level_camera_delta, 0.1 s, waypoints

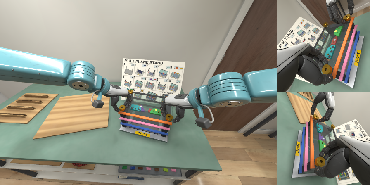R 132 338 250, 0 100 0, -65 0 76, 31, tips 15 23 125, 24 70 126, 6 70 125. L -78 338 305, -1 100 0, -76 -1 -65, 31, tips 15 -24 125, 24 -70 125, 7 -70 125. Base. Head 4 39. Camera 508, 0 63 77, 100 0 0

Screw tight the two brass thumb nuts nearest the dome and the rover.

R499500501500467500499t499500500i500500500m500500500 L500500501500467500499t500500500i501500500m500500500 B500500500 E504502
